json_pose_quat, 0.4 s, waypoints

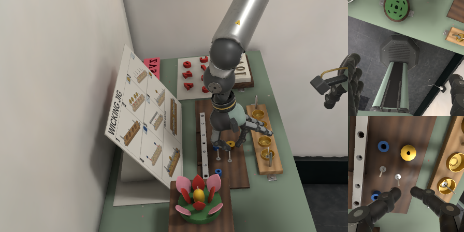R 463 -344 74, -13 -1 -99, -99 -8 13, 13, tips 0 -16 145, 23 100 132, 0 14 147, -23 102 129. L 331 -67 335, 0 0 -100, 0 -100 0, 126, tips 0 76 145, 23 -74 147, 0 -74 147, -23 -74 147. Base. Camera 698 357 800, -9 -77 -63, -97 22 -12
{"right": {"position": [0.463, -0.344, 0.074], "rotation": [0.048, 0.732, -0.678, -0.045], "gripper": 0.013, "thumb": [0.000, -0.016, 0.145], "index": [0.023, 0.100, 0.132], "middle": [0.000, 0.014, 0.147], "ring": [-0.023, 0.102, 0.129]}, "left": {"position": [0.331, -0.067, 0.335], "rotation": [0.001, -1.000, 0.000, 0.001], "gripper": 0.126, "thumb": [0.000, 0.076, 0.145], "index": [0.023, -0.074, 0.147], "middle": [0.000, -0.074, 0.147], "ring": [-0.023, -0.074, 0.147]}, "base": [0.000, 0.000, 0.000]}

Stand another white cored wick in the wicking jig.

{"right": {"position": [0.472, -0.346, 0.072], "rotation": [0.049, 0.750, -0.659, -0.044], "index": [0.023, 0.102, 0.129], "middle": [0.000, 0.015, 0.146]}, "left": {"position": [0.330, -0.067, 0.335]}}
